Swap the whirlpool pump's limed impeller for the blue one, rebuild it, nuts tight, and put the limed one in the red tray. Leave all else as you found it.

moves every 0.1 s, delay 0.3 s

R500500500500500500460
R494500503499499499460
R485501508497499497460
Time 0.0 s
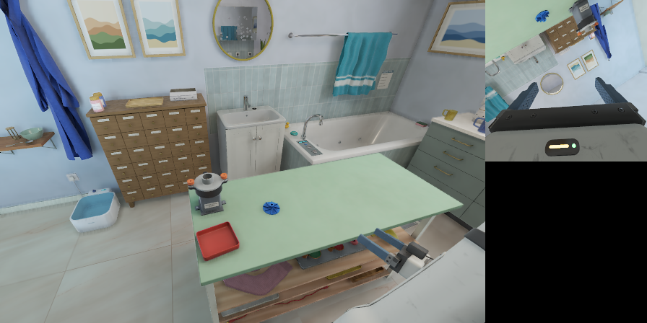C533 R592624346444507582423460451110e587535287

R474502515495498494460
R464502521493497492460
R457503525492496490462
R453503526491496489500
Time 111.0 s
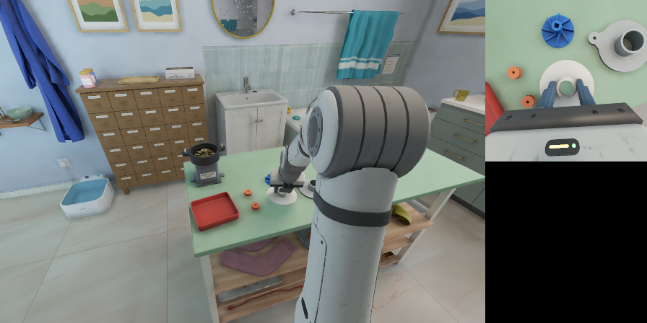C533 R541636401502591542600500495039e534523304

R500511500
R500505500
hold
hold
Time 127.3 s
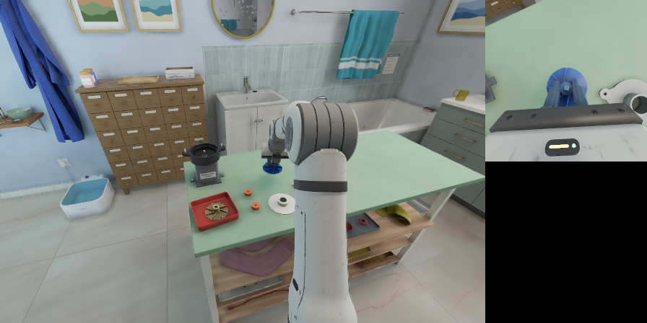C533 R533623438500590545600500499023e532535326

R458465503500490500500
R455469503500490501500
R452474503500490501500
R449480503500489500500
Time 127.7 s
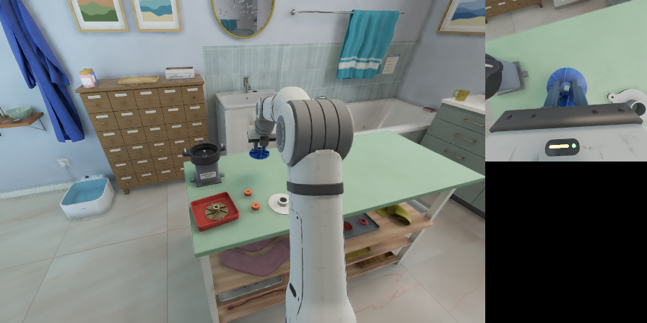C533 R517605439494590544599500514023e528532322

R447486503500489500500
R446492503500490501500
R445497503500491501500
R445500503500491500500
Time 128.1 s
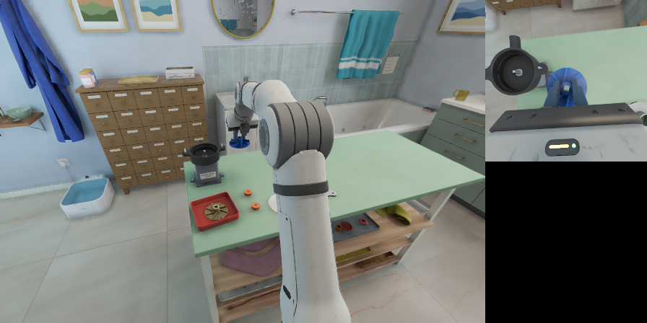C533 R492594440486590542595500532023e519534325

R448502503500490500500
R458509502500491501500
R470517501500492501500
R484519501501494501500
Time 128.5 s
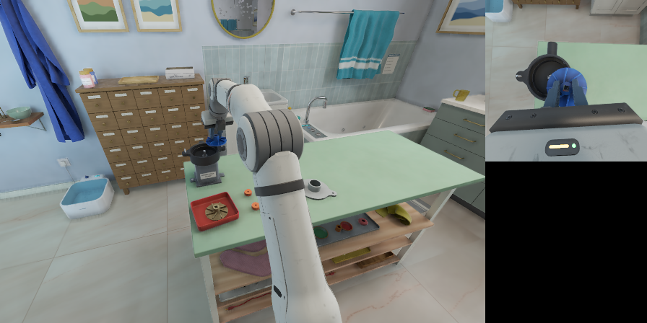C533 R469594441480590539589500545023e510540330

R495517500500496500500
R500509499500498500500
R501503500
hold
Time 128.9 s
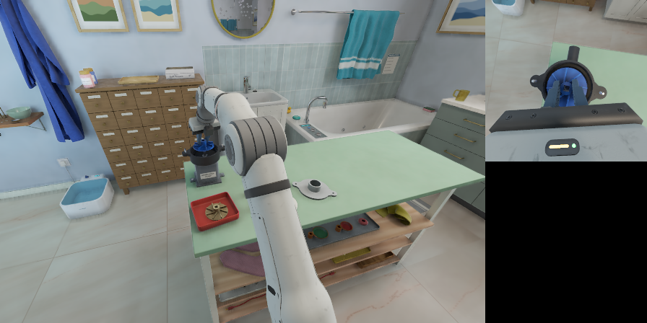C533 R460602442476590537585501553023e507544333

hold
R500502500
R500504500500499500500
R500505500
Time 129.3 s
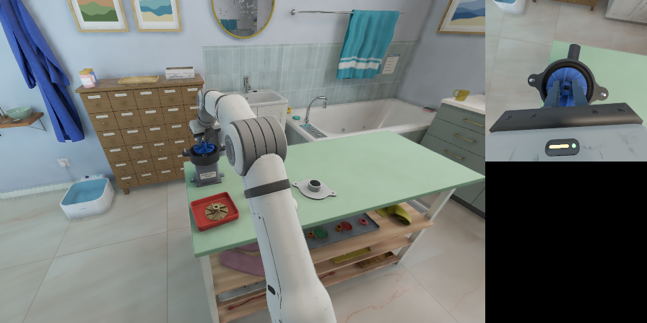C533 R460603442476590537585501553023e507544333

R501505500
R501505500
R500505500
R500505500
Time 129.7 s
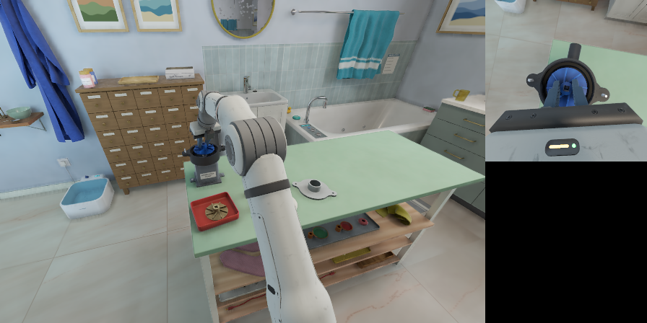C533 R460605442475590537584501554023e507544333

R500505499
hold
R500501500
hold
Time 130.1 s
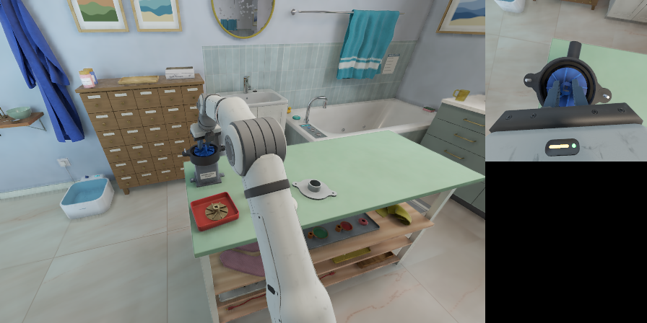C533 R460607442475590537584501554023e507544333

hold
R500504500
R500507500
R500508500
R500509500
R500510500
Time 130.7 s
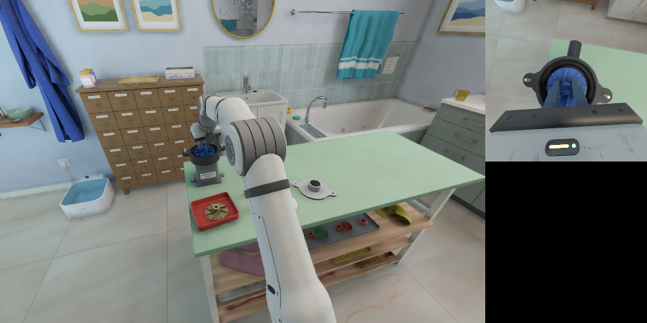C533 R460608442475590537584501554023e507544334

R500510500499500499500
R500510500
R500510500
R500511500
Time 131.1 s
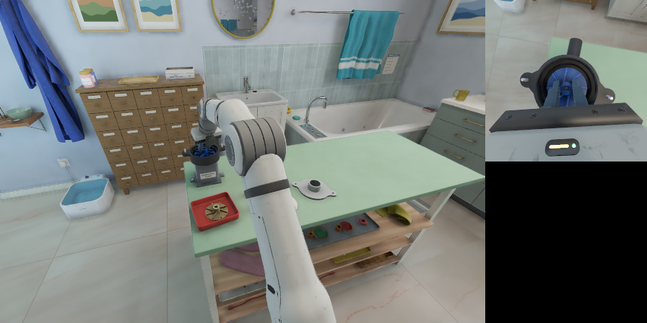C533 R460610442475590537584501554023e506545334

R500513500
R500514500
hold
R500511500499500500500
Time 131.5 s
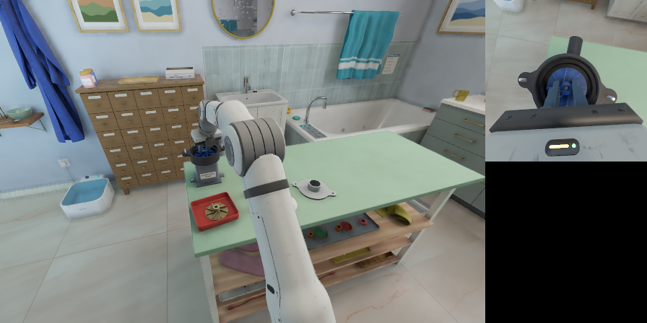C533 R460611443476590537584501554023e506545334

R500508500
R500504500
R500502500
R500501500
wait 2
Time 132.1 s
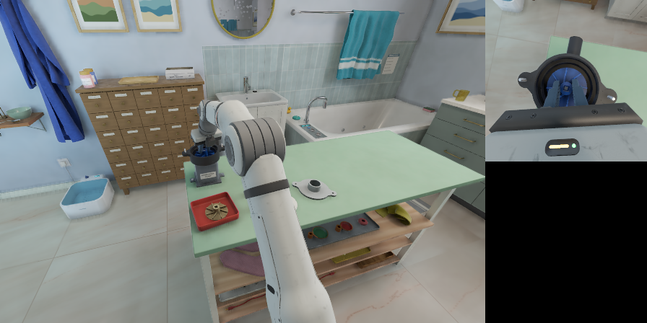C533 R460611442475590537584501554023e506545334

R500501500500500500524
hold
hold
hold
hold
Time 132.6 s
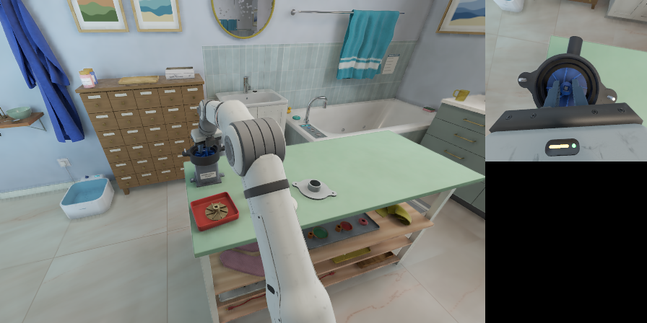C533 R460611442475590537584501554023e506545334

hold
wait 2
R501491498500500500517
R504481496500501500500
R511471491500504500500
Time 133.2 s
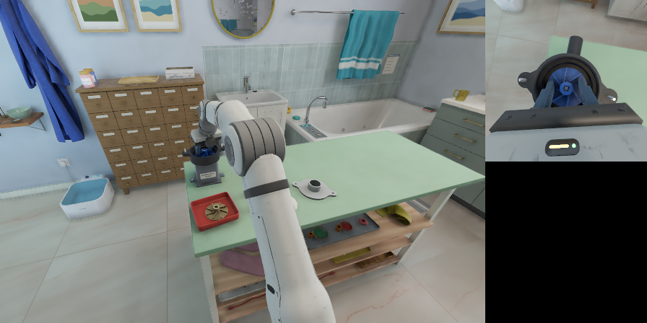C533 R460612442476590537584501554047e506545334

R520470486500507500500
R533480480500509500500
R543493477500509500500
R547503475499509500500
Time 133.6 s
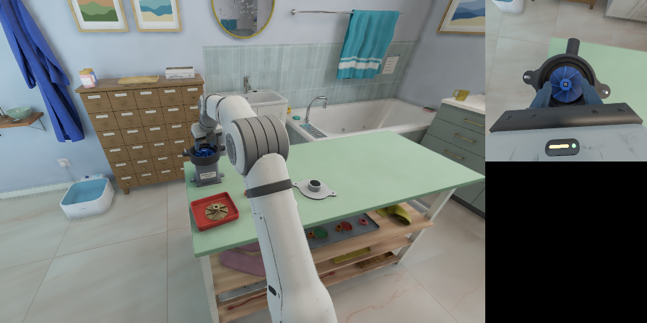C533 R463604440477590537586501552061e508542331

R547508475499510500500
R546511475500510499500
R546515476500509499500
R545519477499509499500
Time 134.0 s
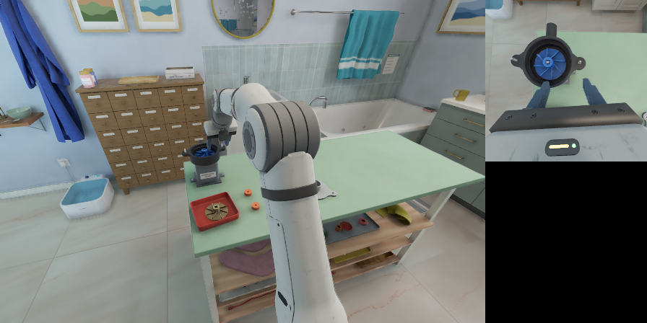C533 R482601429482590540593501538064e518529316

R544522477499509500500
R542523477499509500500
R542523477500510499500
R542524478500510499500
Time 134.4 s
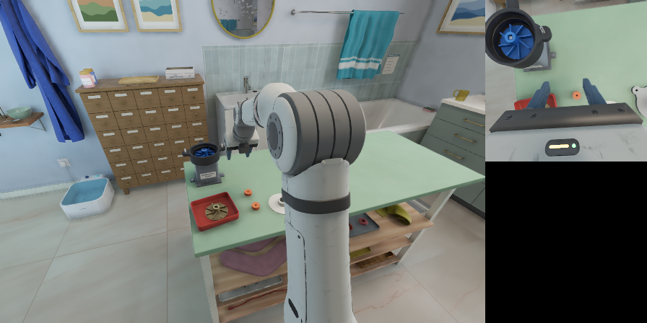C533 R500606420488590542597501526064e523525308

R543524477499509499500
R543524477499509499500
R542524478500509500500
R537523481500509500500
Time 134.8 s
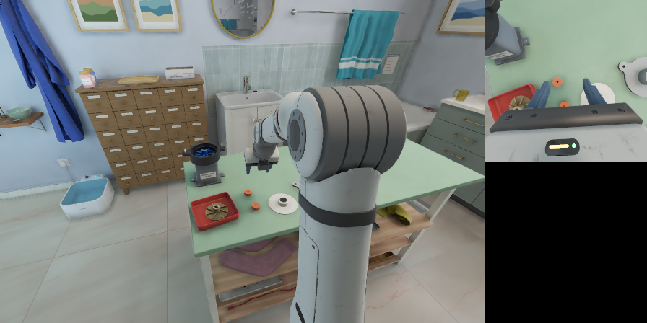C533 R518617410494590543599501512064e528522302

R531523485499508499500
R519522492499506499500
R509517498500504500500
R503509501500502500500
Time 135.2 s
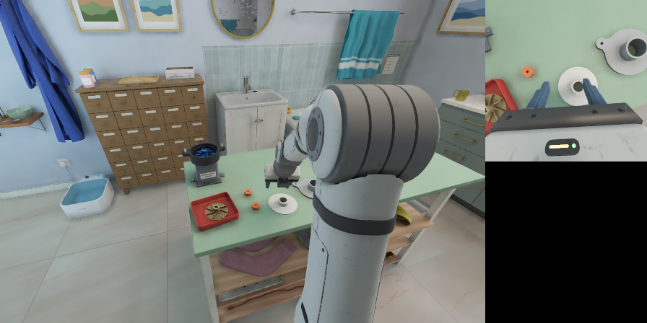C533 R536627401500590543600501499064e532521299

R501503501
R500500500
hold
hold
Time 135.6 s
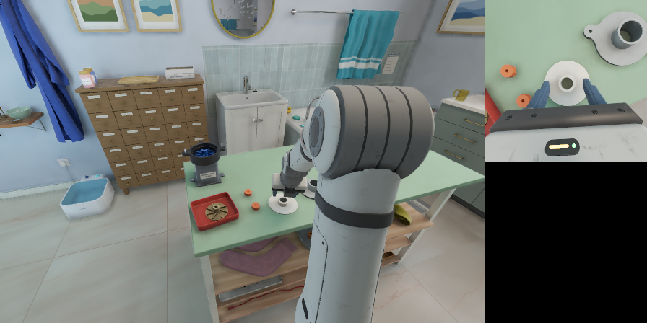C533 R542635399503590543600501492064e534522302

hold
R500506501
R500513503
R500515503
R500513502
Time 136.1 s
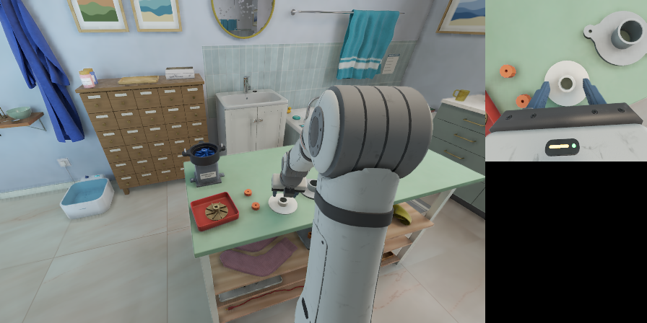C533 R542635399503590543600500492064e534522302

R501511502
R501510502
R500506501
hold
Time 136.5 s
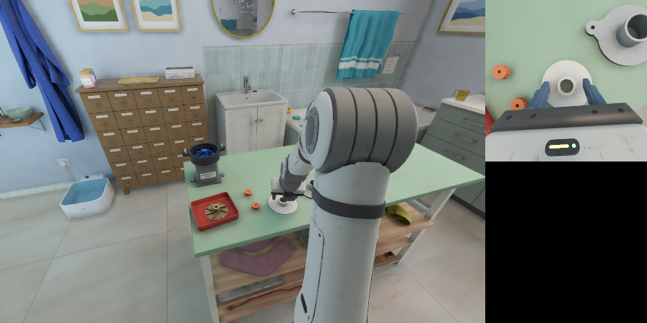C533 R542640400503590543600500492064e534524307

hold
hold
R500500500500500500495
hold
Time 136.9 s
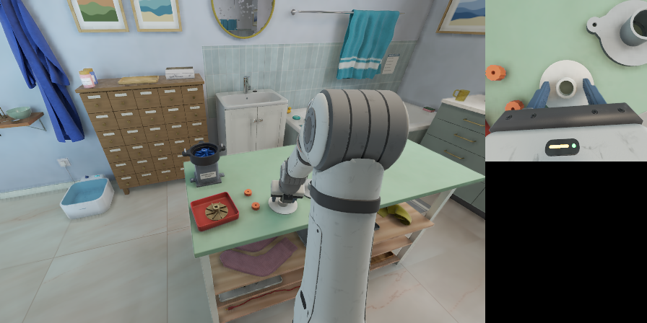C533 R542643401503590543600500492064e534525309

hold
R500500500500500500495
hold
R500500500500500500495
hold
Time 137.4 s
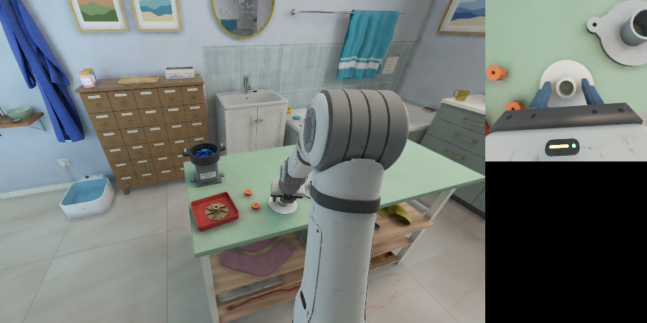C533 R542643401503590543600500492054e534525309

R500499500500500500495
hold
R500500500500500500495
hold
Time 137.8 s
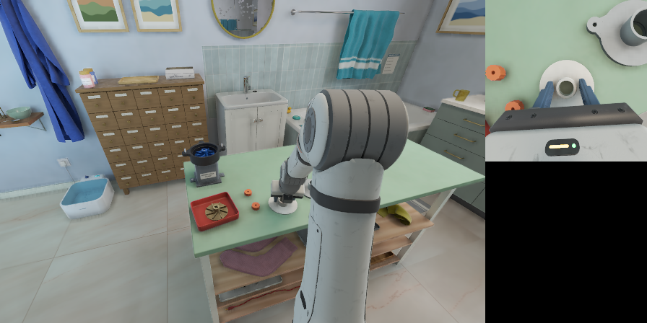C533 R542643401503590543600500492049e534525309

R500500500500500500495
hold
R500500500500500500495
R500496500
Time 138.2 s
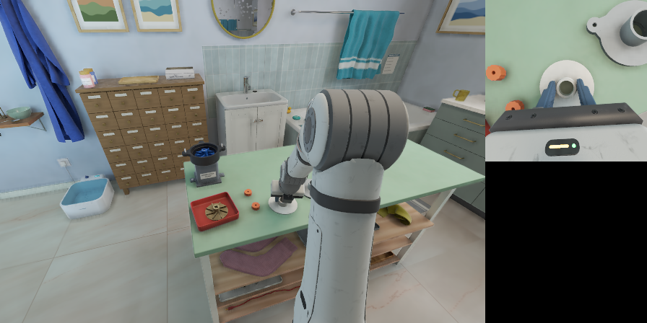C533 R542643401503590543600500492040e534525309

R500488500
R499477500500499500500
R497467501500497500500
R489463506500495500500
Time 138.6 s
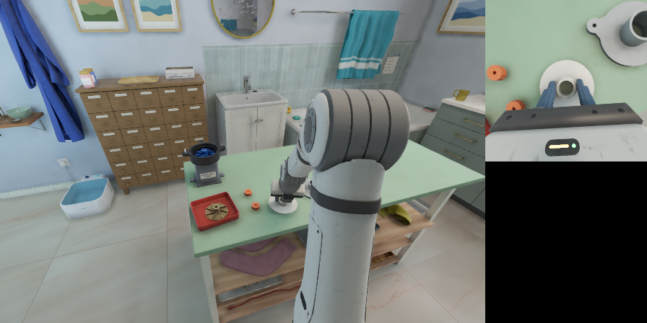C533 R542642400503590543600500492039e534525308

R476464513500494500500
R465468518500493500500
R460472520500493500500
R458475521500494501500
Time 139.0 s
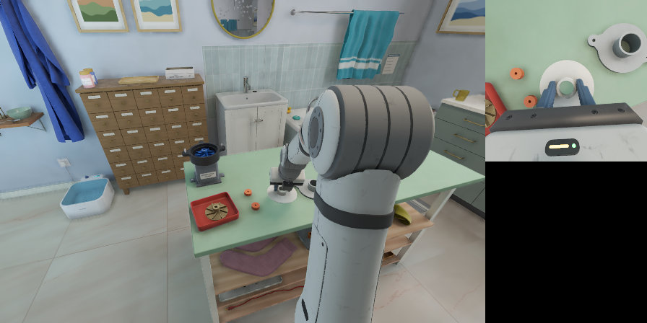C533 R536626403501590543600500499039e532522300

R458476522500494501500
R458475522500494500500
R458474522500494500500
R458475522501494501500
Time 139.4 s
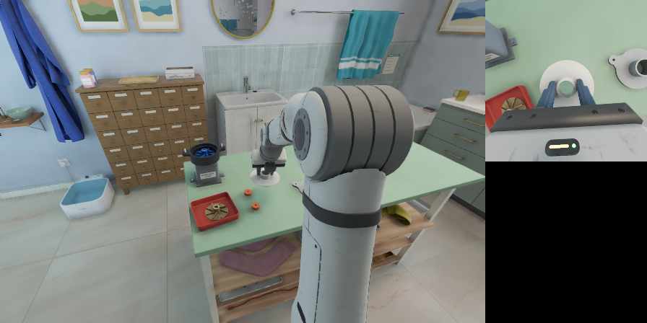C533 R521616411497591542600500507039e529522302

R458476522501494501500
R458478521500494500500
R457480522500493500500
R455484523500493501500
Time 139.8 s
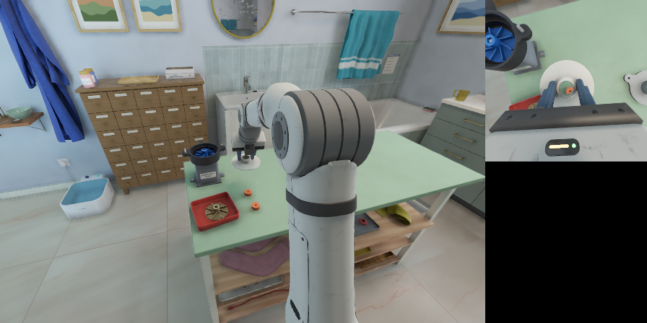C533 R502605421493590542599500516039e524525307

R454488524500494501500
R454492524501494500500
R454496524501494500500
R459503521500494501500
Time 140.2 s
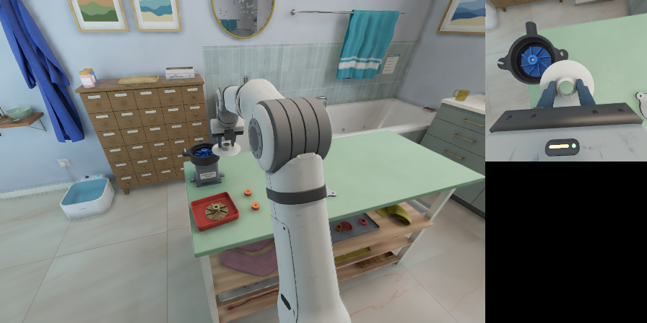C533 R481596432488591540596501526039e515532320

R468512516500494501500
R480517510501495500500
R491517504501497500500
R498513501
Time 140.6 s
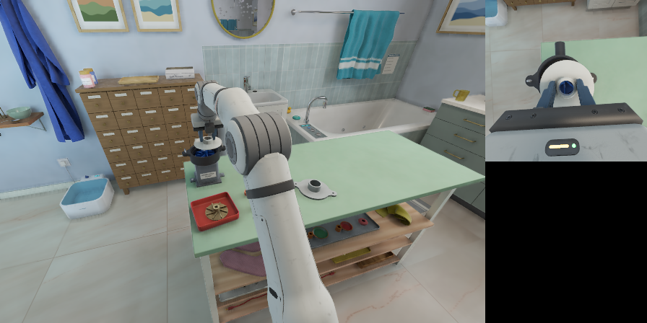C533 R464597440485591539594501534039e508540329

R500506500
hold
hold
hold
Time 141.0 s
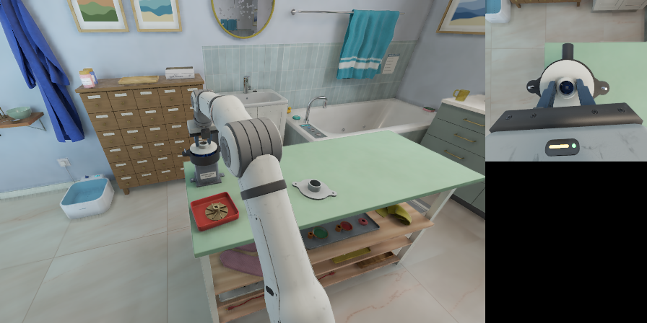C533 R460603442484590540593500538039e505544333

hold
R501502499
R502505499
R501507500
R500508500
R500509499
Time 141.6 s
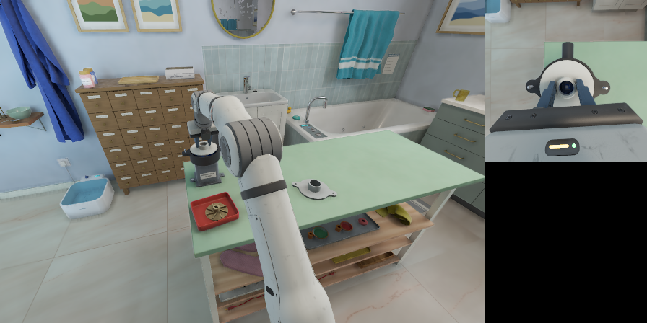C533 R461604442484590539593500538039e505544333

R501507499
R500504500
R500501500
hold
